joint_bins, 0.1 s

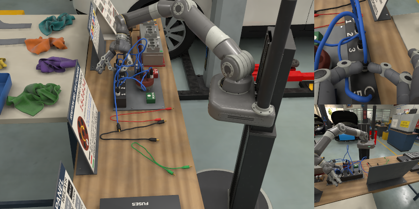R joints 44 64 25 60 -15 100 -65, 663 -180 96, -2 70 -71, 100 3 -1, 8, tips 0 -20 158, 30 99 175, 0 12 160, -30 98 174. Torso joints 812. Base. Camera 198 1501 1171, 11 -79 -60, -99 -17 3

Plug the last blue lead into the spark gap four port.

128 128 128 128 128 128 128 48 128 125 128 128 129 127 128 134 129 128 132 124 128 128 128 128
